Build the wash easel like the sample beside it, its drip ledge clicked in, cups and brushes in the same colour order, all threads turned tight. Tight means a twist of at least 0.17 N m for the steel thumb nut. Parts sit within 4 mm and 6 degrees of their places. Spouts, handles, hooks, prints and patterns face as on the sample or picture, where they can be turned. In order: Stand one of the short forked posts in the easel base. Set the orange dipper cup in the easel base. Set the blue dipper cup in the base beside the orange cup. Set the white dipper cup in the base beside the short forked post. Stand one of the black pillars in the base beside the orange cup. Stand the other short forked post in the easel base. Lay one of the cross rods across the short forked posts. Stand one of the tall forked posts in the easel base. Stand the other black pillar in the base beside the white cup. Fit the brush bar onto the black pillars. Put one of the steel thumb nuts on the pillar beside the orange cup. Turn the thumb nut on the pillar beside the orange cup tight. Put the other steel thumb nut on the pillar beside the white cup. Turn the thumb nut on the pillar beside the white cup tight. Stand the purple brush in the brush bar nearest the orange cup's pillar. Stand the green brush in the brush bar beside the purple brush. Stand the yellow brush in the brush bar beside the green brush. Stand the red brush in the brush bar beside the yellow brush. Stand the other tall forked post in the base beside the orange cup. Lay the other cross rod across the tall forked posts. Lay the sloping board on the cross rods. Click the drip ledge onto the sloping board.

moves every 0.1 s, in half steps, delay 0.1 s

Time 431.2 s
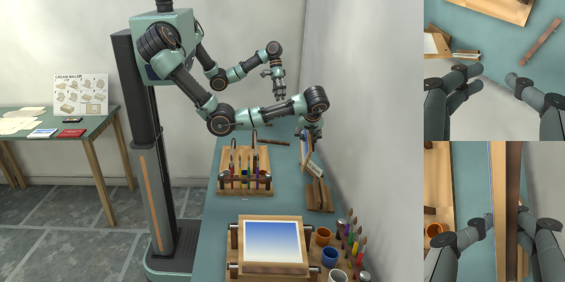C529 R581641493510585551599498484001t500493645i512511646m488511646e499606473 L574628575504588453481547586026t500522645i512479647m488479646e500612614

R471498579539498492500 L511478447477434552500
R471498577537498492500 L511478447479438552500
R474498569532498495500 L510478441481438554500
R479498558526500496500 L512480437482438560500
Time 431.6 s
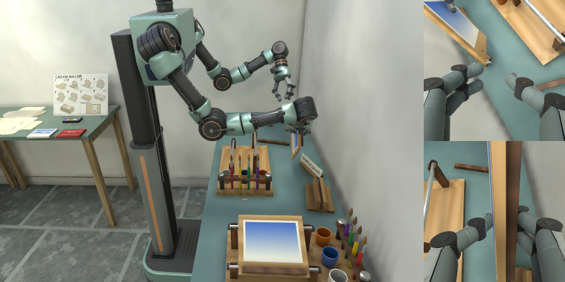C529 R576641510513568572599498485001t500493645i512511646m488511646e491612476 L576624564497580439431542558026t500522645i512479647m488479646e505611608

R487498533516500496500 L510486439482442562500
L509492447486446560500
L502504458488458547500
Rt500529481i500477487 L499510468493472533500
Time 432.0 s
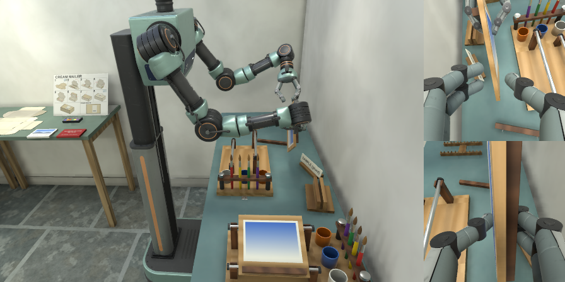C529 R575641516514561578599497485001t500493645i512511646m488511646e487614479 L579622552492570429403510521026t500522645i512479647m488479646e509609602

L496510482496486518500
R496496500
L498498500500498500500
hold
